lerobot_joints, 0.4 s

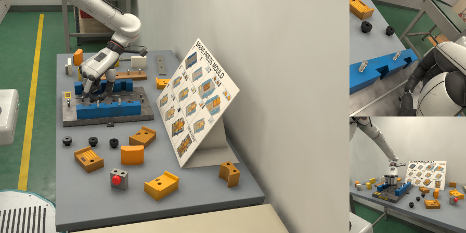R joints -8 27 98 -53 116 123, 484 -14 42, -8 -4 -100, -86 -51 9, 0, tips 24 51 154, 26 77 156, 9 64 89, -14 60 80, -31 60 72. Torso joints 468. Base. Camera 409 -1280 750, 24 82 -52, 97 -25 6
{"j1.pos": -8.3, "j2.pos": 26.9, "j3.pos": 98.4, "j4.pos": -53.0, "j5.pos": 116.0, "j6.pos": 123.1, "grip.pos": 0, "thumb_x.pos": 24.4, "thumb_y.pos": 51.5, "thumb_z.pos": 153.8, "index_x.pos": 26.2, "index_y.pos": 77.2, "index_z.pos": 156.4, "middle_x.pos": 9.3, "middle_y.pos": 63.9, "middle_z.pos": 89.2, "ring_x.pos": -14.1, "ring_y.pos": 60.3, "ring_z.pos": 80.1, "little_x.pos": -31.0, "little_y.pos": 59.6, "little_z.pos": 72.5, "t1.pos": 468.4, "forward.pos": 0.0, "left.pos": 0.0, "turn_left.pos": 0.0}

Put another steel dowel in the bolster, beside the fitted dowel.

{"j1.pos": -8.1, "j2.pos": 27.4, "j3.pos": 98.5, "j4.pos": -52.3, "j5.pos": 115.2, "j6.pos": 123.1, "grip.pos": 0, "thumb_x.pos": 24.6, "thumb_y.pos": 58.1, "thumb_z.pos": 151.0, "index_x.pos": 27.2, "index_y.pos": 70.5, "index_z.pos": 153.1, "middle_x.pos": 9.3, "middle_y.pos": 64.0, "middle_z.pos": 89.3, "ring_x.pos": -14.7, "ring_y.pos": 59.9, "ring_z.pos": 80.6, "little_x.pos": -30.3, "little_y.pos": 59.1, "little_z.pos": 73.0, "t1.pos": 468.5, "forward.pos": 0.1, "left.pos": 0.1, "turn_left.pos": 0.0}
